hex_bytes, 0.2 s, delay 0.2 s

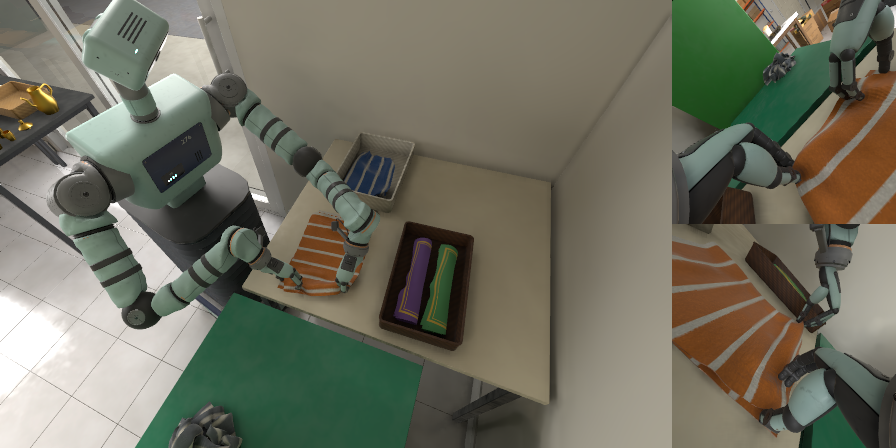R -191 822 426, 4 100 -2, 92 -5 -38, 42, tips 13 12 104, 17 66 105, 3 67 105. L -27 790 393, -1 100 -3, 38 3 92, 0, tips 13 -31 106, 17 -43 106, 5 -43 107. Base. Camera 838, -5 79 61, 100 7 0

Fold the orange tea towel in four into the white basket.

8008008008008008008297F68277FA8027DC7FB7FE7E9808800800800800800800FFF800800800800800800800800800800800800
